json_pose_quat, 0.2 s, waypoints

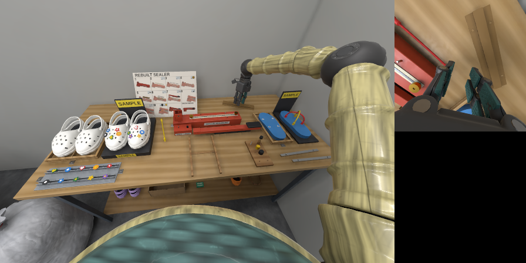R 968 -233 93, -1 1 -100, 62 -78 -1, 36. Base. Camera 132 6 609, 70 5 -71, 7 -100 0
{"arm": {"position": [0.968, -0.233, 0.093], "rotation": [0.004, -0.944, -0.331, 0.002], "gripper": 0.036}, "base": [0.000, 0.000, 0.000]}

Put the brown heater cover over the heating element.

{"arm": {"position": [0.988, -0.239, 0.089], "rotation": [0.003, -0.915, -0.404, -0.002], "gripper": 0.039}}
